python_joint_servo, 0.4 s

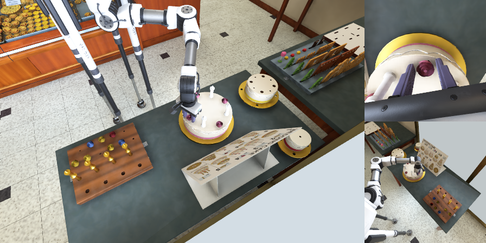R joints -50 88 100 98 95 82 33, 761 17 108, 1 3 -100, -99 -14 -1, 40. Torso joints 688. Base. Camera 1110 -323 825, -42 35 -84, 68 73 -3
arm.servo_j([-0.873, 1.540, 1.739, 1.717, 1.656, 1.427, 0.579])
arm.gripper.move(0.040)
torso.move(0.688)
base.move(0.000, 0.000, 0.000)

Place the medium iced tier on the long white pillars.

arm.servo_j([-0.861, 1.595, 1.689, 1.727, 1.602, 1.534, 0.539])
